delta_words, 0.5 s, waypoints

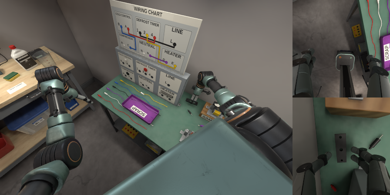R 378 722 550, 0 100 0, -49 0 -87, 48, tips 0 -33 145, 12 32 146, -12 32 146. L -389 543 351, 0 100 0, 86 0 51, 126, tips 0 75 145, 12 -74 147, -12 -74 147. Base. Camera 1621, 0 79 61, 100 0 0

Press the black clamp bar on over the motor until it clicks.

R down 31 tipaway 0 open 1t500500500i500500500m500500500 L right 0 tipaway 0 B500500500
